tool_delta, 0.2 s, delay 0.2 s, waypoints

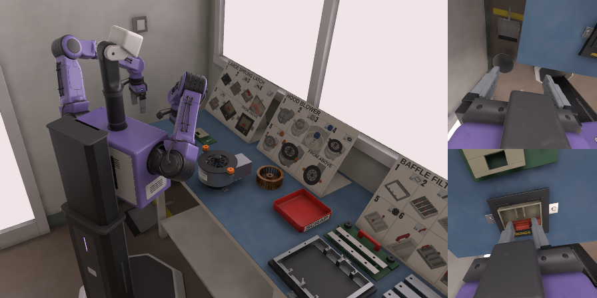R -176 942 1517, 0 100 0, 56 0 -83, 38. L -386 861 1662, 0 100 0, 56 0 -83, 94. Base. Camera 983, 2 55 83, 100 -4 0

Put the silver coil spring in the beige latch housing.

R555525460500500501500 L501500501500499500500 B500500499
